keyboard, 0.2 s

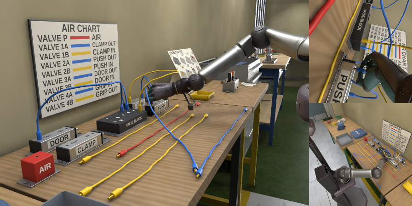R -27 300 1262, -57 45 68, -79 -10 -60, 2, tips 16 34 106, 18 57 109, 6 45 62, -10 43 56, -22 42 51. Base. Camera 366, 0 24 97, 100 2 0

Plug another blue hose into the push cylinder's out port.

> d1 f3 w1 x2 thumb 1 6 -5 index 1 -5 -5
